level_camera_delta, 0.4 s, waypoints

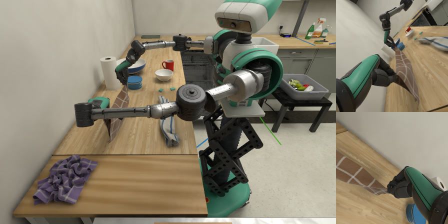R -264 455 960, 1 100 1, -100 1 1, 0, tips 14 39 125, 21 49 125, 3 49 126, -12 47 122, -28 49 109. L -266 442 616, -13 89 43, -1 43 -90, 0, tips 12 -38 125, 18 -51 126, 5 -48 126, -12 -47 122, -28 -49 109. Base. Camera 1557, -1 57 82, 100 1 0

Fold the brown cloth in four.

R481499502500499509500t504523491i499489496m501494497r500500500l500501500 L482502499499496510500t505476490i502515494m500506497r500500500l500500500 B500500500
